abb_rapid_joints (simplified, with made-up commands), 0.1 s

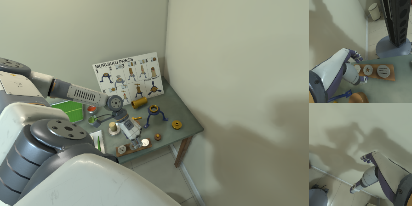R joints 10 138 50 138 -55 85 -83, 290 -200 516, 0 0 -100, 87 -50 0, 96, tips 15 -12 123, 21 106 124, 4 106 125, -13 107 122, -28 104 102. L joints 36 90 -78 119 115 -42 -90, 279 326 72, 0 0 -100, 5 100 0, 57, tips 15 -11 125, 24 -83 125, 6 -82 125, -10 -40 67, -22 -39 59. Torso joints 774. Base. Head 39 47. Camera 112 50 685, 53 42 -74, 62 -78 0
T_ROB_R: MoveAbsJ [9.8,137.8,49.8,138.3,-54.6,85.0,-83.4], v10, fine, tool0;
T_ROB_R: g_MoveTo 96.0;
T_ROB_R: Set_thumb [15.0,-12.0,123.1];
T_ROB_R: Set_index [21.1,105.7,124.2];
T_ROB_R: Set_middle [3.9,106.3,125.3];
T_ROB_R: Set_ring [-12.5,106.7,121.6];
T_ROB_R: Set_little [-28.1,104.4,102.2];
T_ROB_L: MoveAbsJ [35.5,90.3,-77.8,118.9,114.8,-42.2,-90.4], v10, fine, tool0;
T_ROB_L: g_MoveTo 56.6;
T_ROB_L: Set_thumb [15.0,-10.9,124.6];
T_ROB_L: Set_index [23.8,-82.7,125.5];
T_ROB_L: Set_middle [6.1,-82.4,125.4];
T_ROB_L: Set_ring [-9.8,-40.0,66.5];
T_ROB_L: Set_little [-21.7,-38.9,59.4];
Set_torso [774.0];
Set_base [0.0,0.0,0.0];
Set_head [38.7,47.4];

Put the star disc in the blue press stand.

T_ROB_R: Set_thumb [14.9,-12.0,123.1];
T_ROB_L: MoveAbsJ [35.2,89.7,-78.0,118.4,114.4,-42.5,-91.4], v50, fine, tool0;
T_ROB_L: g_MoveTo 56.9;
T_ROB_L: Set_thumb [15.1,-10.7,124.6];
T_ROB_L: Set_index [23.8,-82.9,125.5];
T_ROB_L: Set_middle [6.9,-82.7,125.4];
T_ROB_L: Set_ring [-9.8,-40.0,66.7];
T_ROB_L: Set_little [-21.5,-38.9,59.3];
Set_base [-0.1,0.0,0.0];
